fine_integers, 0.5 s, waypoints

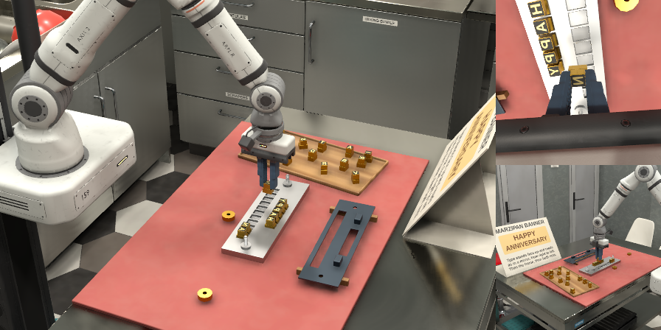R 534 151 962, 0 0 -100, -100 5 0, 15. Base. Camera 1153 -1273 1982, -36 77 -53, 91 41 -2
53365,15095,96213,-21604,22789,-67,1514,0,0,0

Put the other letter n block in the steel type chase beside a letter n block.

52725,5912,94743,-22547,21921,-117,962,-2,0,1
